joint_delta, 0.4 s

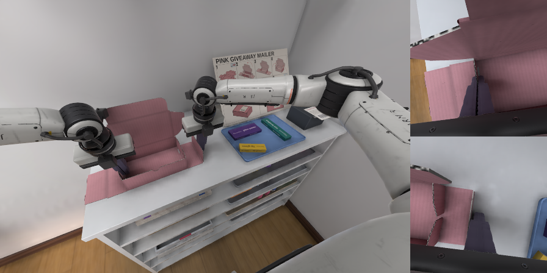R joints 92 36 -98 92 -97 77 -126, 539 -173 14, 17 1 -98, 6 -100 0, 0. L joints 110 22 -122 96 -88 59 -108, 534 107 17, 27 1 -96, 2 -100 0, 1. Torso joints 272. Base. Head -22 42. Camera 145 -32 448, 69 -28 -67, -37 -93 0

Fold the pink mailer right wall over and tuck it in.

R474572531558503409476501 L490498495495497493496499 T499 B500500500
